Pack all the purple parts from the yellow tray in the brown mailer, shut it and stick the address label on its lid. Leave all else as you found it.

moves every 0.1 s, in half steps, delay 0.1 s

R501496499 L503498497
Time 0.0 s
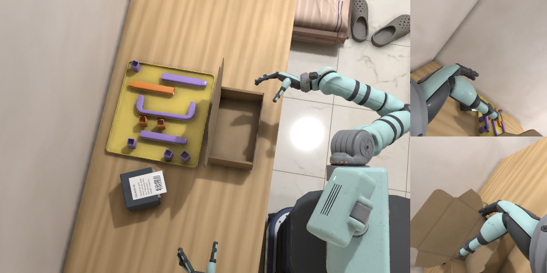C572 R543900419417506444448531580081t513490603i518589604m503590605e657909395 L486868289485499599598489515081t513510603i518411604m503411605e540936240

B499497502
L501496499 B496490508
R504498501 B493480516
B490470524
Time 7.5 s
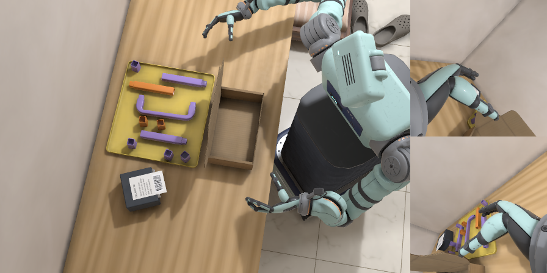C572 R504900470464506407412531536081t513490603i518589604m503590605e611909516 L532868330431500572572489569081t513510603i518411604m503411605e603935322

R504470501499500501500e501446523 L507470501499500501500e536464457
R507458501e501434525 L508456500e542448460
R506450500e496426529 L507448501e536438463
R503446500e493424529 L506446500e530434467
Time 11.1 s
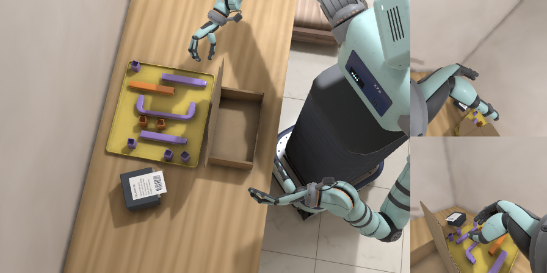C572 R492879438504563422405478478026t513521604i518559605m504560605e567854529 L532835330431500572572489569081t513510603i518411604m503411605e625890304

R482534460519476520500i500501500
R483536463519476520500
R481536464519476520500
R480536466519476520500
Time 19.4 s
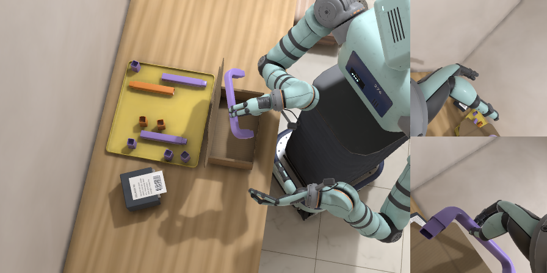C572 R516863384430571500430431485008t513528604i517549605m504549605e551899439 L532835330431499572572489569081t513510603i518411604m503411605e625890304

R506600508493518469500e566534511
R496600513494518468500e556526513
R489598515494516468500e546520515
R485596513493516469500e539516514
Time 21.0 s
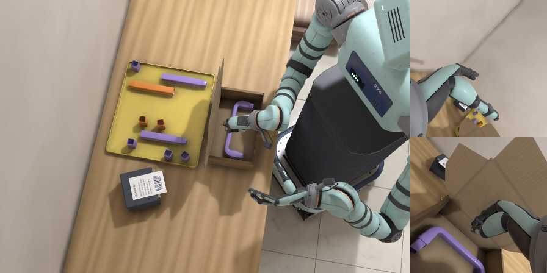C572 R513915389478598505404478518000t512535604i518544606m504543605e574910444 L532835330431499572572489569081t513510603i518411604m503411605e625890304

R516518509486500495500t501489500i500510500m500512500
R525530514480498493500i500512501
R529540518474498490500i500505499e521510560
R534544520468498487500t500498500m500501500e518508573
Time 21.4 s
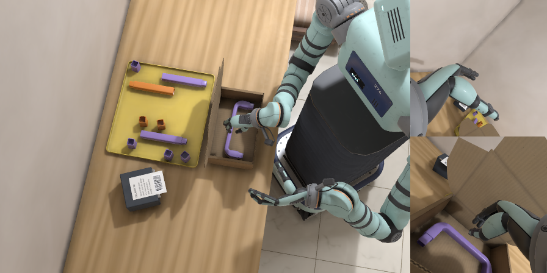C572 R517919391482598495403483520015t513526605i518553606m504553605e578912449 L532835330431499572572489569081t513510603i518411604m503411605e625890304

R535546521467498486500i500500499e519504577
R531548517473498489500
R523546513478498491500
R513542509486498495500
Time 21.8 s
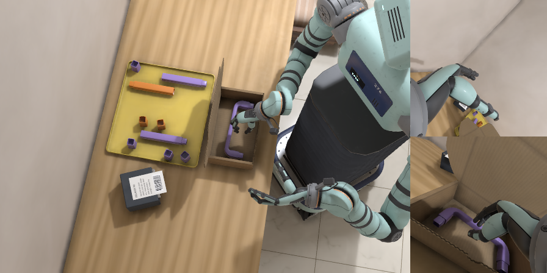C572 R524930394491596473402497521018t513524605i518555605m504555605e582913465 L532835330431500572572489569081t513510603i518411604m503411605e625890304

R500540506
R486528506
R475510507
R469500507e472496504
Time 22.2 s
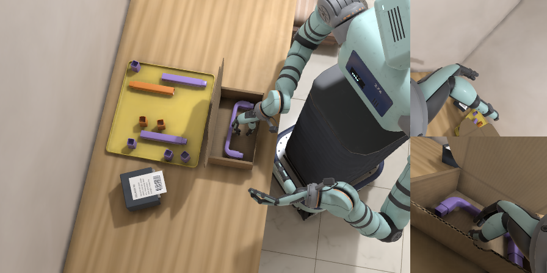C572 R524939395493594467402500520018t513524605i518555605m504555605e582912472 L532835330431499572572489569081t513510603i518411604m503411605e625890304

R469496507e472494504
R469494507e477496501
R474496508e480496501
R482498505e485496502
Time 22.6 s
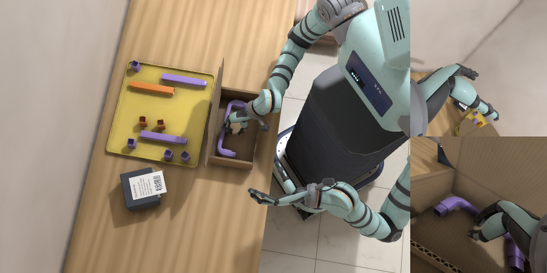C572 R517939396493594467402500520018t513524605i518555605m504554605e577911472 L532835330431499572572489569081t513510603i518411604m503411605e625890304

R489496503
hold
hold
R501498501
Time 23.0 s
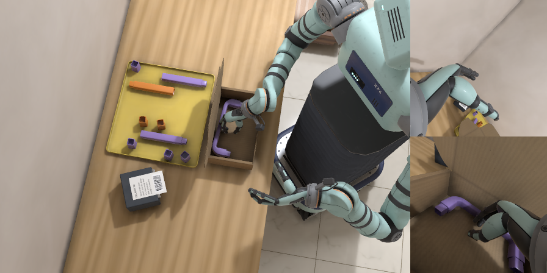C572 R514939397493594467402500520018t513524605i518555605m504554605e574911473 L532835330431499572572489569081t513510603i518411604m503411605e625890304

hold
hold
R501500501
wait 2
R500492503
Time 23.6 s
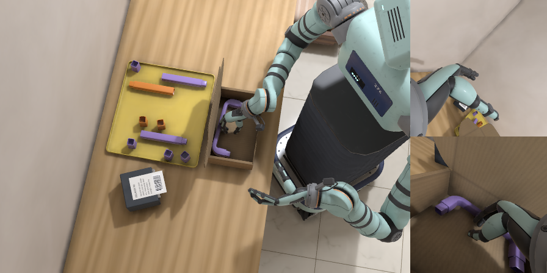C572 R514940397493594467402500520018t513524605i518555605m504554605e574911473 L532835330431499572572489569081t513510603i518411604m503411605e625890304

R500472503
R501452501
R506448500497490497500
R508452500496480496500e481494515
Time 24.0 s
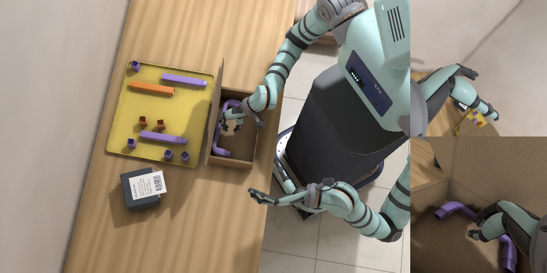C572 R514933397494594466402501519018t513524605i518555605m504554605e575911472 L532835330431499572572489569081t513510603i518411604m503411605e625890304

R514452502494472495500e475488528
R520452502491466495500
R523446502490464493500
R524440503490464493500
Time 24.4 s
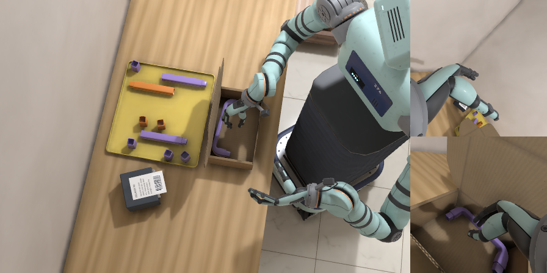C572 R518923397506592461400505496018t513524605i518555605m504554605e571909477 L532835330431500572572489569081t513510603i518411604m503411605e625890304

R522432506493462496500
R518424510493462496500
R512414516493464496500
R504404522493464499500
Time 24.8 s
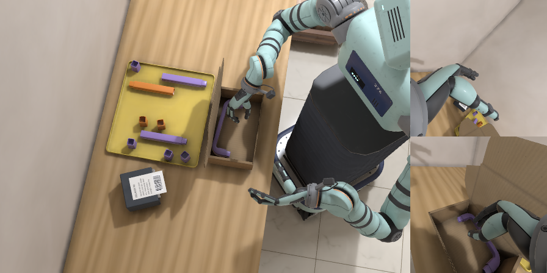C572 R522907399520589459405506468018t513524605i518555605m504554605e563904483 L532835330431499572572489569081t513510603i518411604m503411605e625890304

R496396529494464500500
R489394533496464502500
R482396535496466504500
R475400539496468507500e449432529
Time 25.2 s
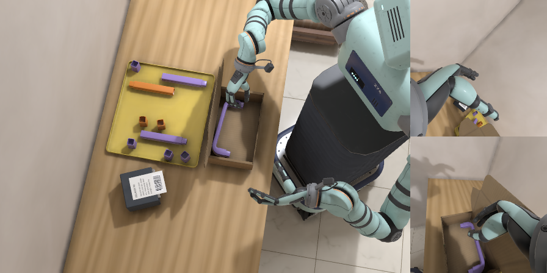C572 R521885405529588463417503444018t513524605i518555605m504554605e548891491 L532835330431500572572489569081t513510603i518411604m503411605e625890304

R464408549499468507500e462438525
R457416556500468508500e469442523
R447436565501468511500e481456518
R438464571502468513500e491472513
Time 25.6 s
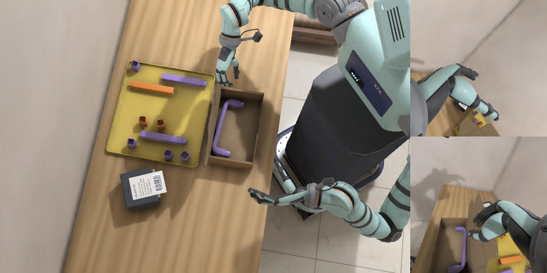C572 R512866417531590470434498425018t513524605i518555605m504554605e539876498 L532835330431500572572489569081t513510603i518411604m503411605e625890304

R434496570504470514500e497490506
R432530566505474512500e501508496
R435556557506478511500e505522486
R441570547508480510500e505528477
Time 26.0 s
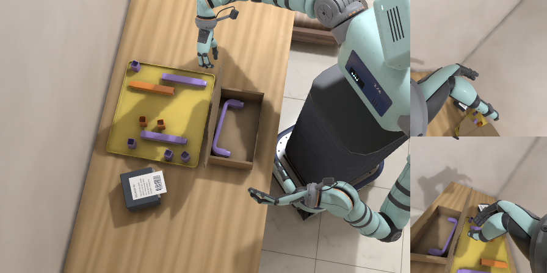C572 R497869432528594478452494412018t513524605i518555605m504554605e538874499 L532835330431500572572489569081t513510603i518411604m503411605e625890304

R447582538509484508500e503532473
R452590532507486507500e503534467
R457592526507486507500e501532463
R459596522507486507500e499528459
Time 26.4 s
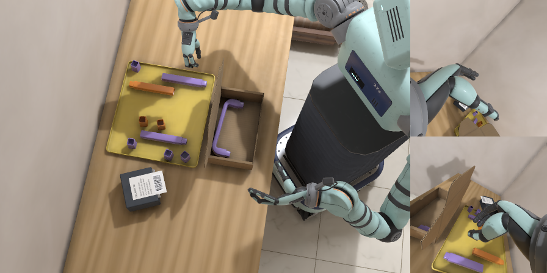C572 R485887441526596485465495407018t513524605i518555605m504554605e539881494 L532835330431500572572489569081t513510603i518411604m503411605e625890304

R460598520507488507500e495526455
R463598520509488505500e490520451
R464596519507490504500
R468590514507490504500
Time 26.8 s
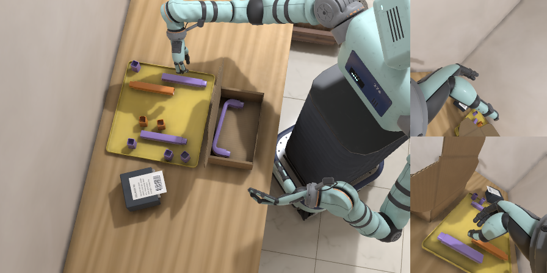C572 R477906445524597490474497404018t513524605i518555605m504554605e538886484 L532835330431500572572489569081t513510603i518411604m503411605e625890304

R478570510507492504500
R486548506506494503500
R493524505
R499508501503500503500
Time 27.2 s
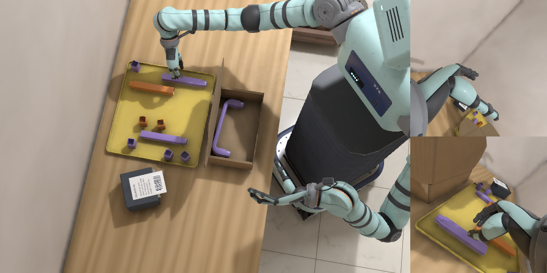C572 R470923448523597495480500402018t513524605i518555605m504554605e535885477 L531835330431500572572489569081t513510603i518411604m503411605e625890304

hold
hold
hold
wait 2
R504494498
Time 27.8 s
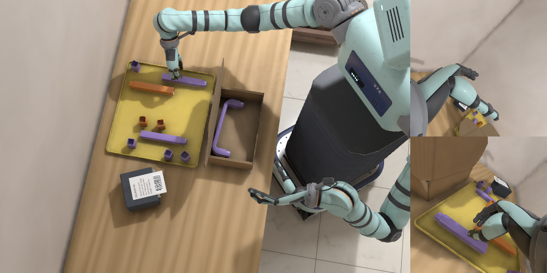C572 R470924448522597496480500402018t513524605i518555605m504554605e534885477 L532835330431500572572489569081t513510603i518411604m503411605e625890304

hold
hold
hold
R504506498t500495500i500505500m500505500
R504514498t500489500i500511500m500511500
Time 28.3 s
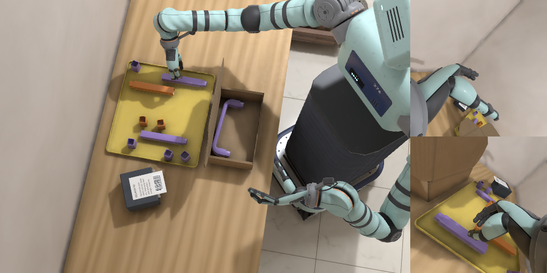C572 R470924448522597496480500402018t513524605i518555605m504554605e535885477 L532835330431500572572489569081t513510603i518411604m503411605e625890304

R506518500t500489500i500511500m500512500
R506518500
R506516500
R506518500
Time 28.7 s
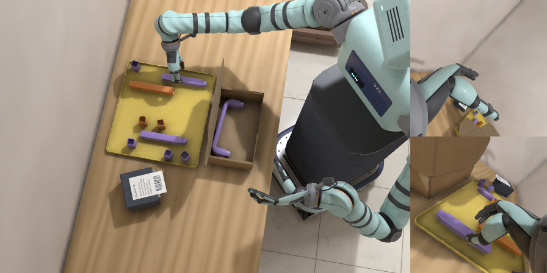C572 R471928448522597496480500402040t513513605i518566605m504566605e535886476 L532835330431500572572489569081t513510603i518411604m503411605e625890304

R507526498500502500500
R507532498
R507534498
R507532498
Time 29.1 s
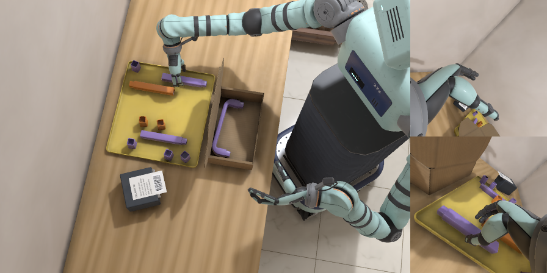C572 R472935448523597496479500402042t513512605i518567605m504567605e536888475 L532835330431500572572489569081t513510603i518411604m503411605e625890304

R506518500
hold
hold
hold
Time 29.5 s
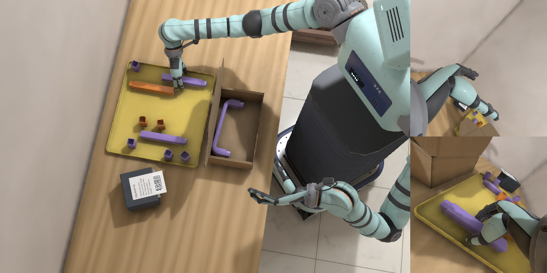C572 R472940448522597496479500402042t513512605i518567605m504567605e536888474 L532835330431500572572489569081t513510603i518411604m503411605e625890304

Rt500507500i500494500m500494500
Rt500513500i500489500m500489500
Rt500512500i500488500m500488500
Rt500505499i500497499m500498499
Rt501514495i499491497m500496498
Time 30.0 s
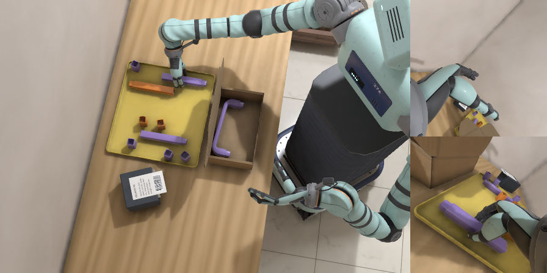C572 R472940448522597496479500402023t513522605i518557606m504558606e536888474 L532835330431500572572489569081t513510603i518411604m503411605e625890304

Rt502525490i499485495m500493497
Rt503529487i499480493m500489496
hold
R503484500t503527488
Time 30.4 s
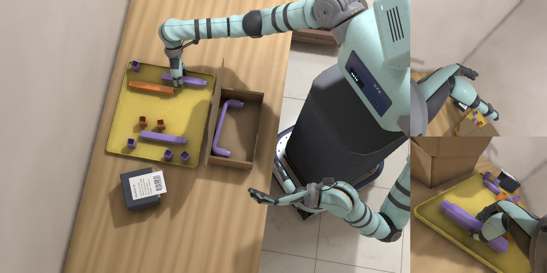C572 R472940448522597496479500402019t513525604i517557605m503557605e536888474 L532835330431500572572489569081t513510603i518411604m503411605e625890304

R503460500
R515454508500508497500
R536466519501520493500t503525489m501490497e541528529
R558478531502528491500t503524490i500481494e566540541
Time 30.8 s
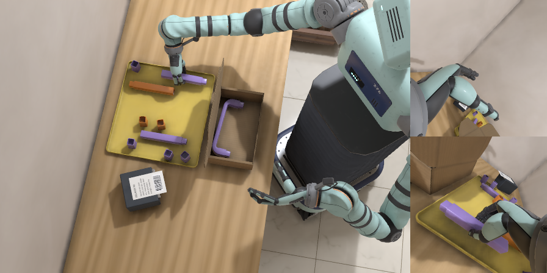C572 R473934448523597495477501403019t513525604i517557605m503557605e538890477 L531835330431500572572489569081t513510603i518411604m503411605e625890304

R581486541501532490500i500482494m501491497e586542557
R594490545502532489500t502523491i500483494e598538562
R598492543502530489500t502522491e599528557
R600492539501530487500t502521492i499484495m500492497e602520552
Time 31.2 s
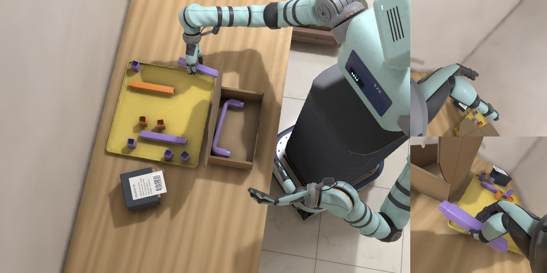C572 R490930456527596492455505411019t513525604i518556605m504557605e557899489 L532835330431500572572489569081t513510603i518411604m503411605e625890304

R604490532501528487500i499485495e604512546
R604484522504528487500e601504540
R605478506504528487500e599498533
R598472487504528487500e588496523
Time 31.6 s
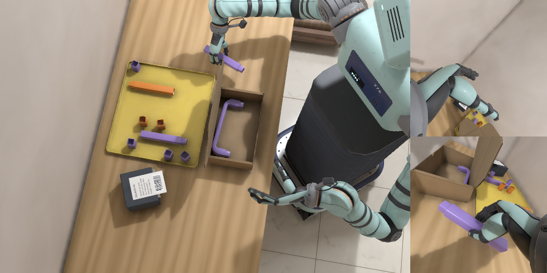C572 R512928463532594487437511423019t513525604i518556605m504557605e580902499 L532835330431500572572489569081t513510603i518411604m503411605e625890304

R586468462504530487500e570496512
R563466439504532490500e541500499
R538466416504532493500e509510484
R515468403504532496500e479518470
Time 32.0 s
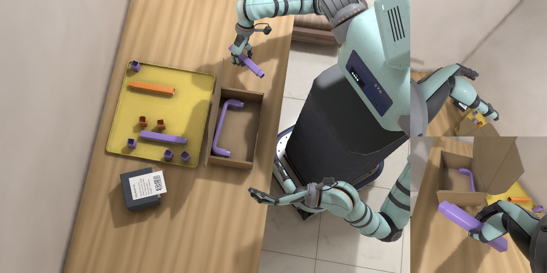C572 R530922455536592483422519440019t513525604i518556605m504557605e596902501 L532835330431500572572489569081t513510603i518411604m503411605e625890304

R495472398501532499500e455524457
R484478399501530501500e443528443
R478482399503532503500e441528428
R478484402503534503500e446524416
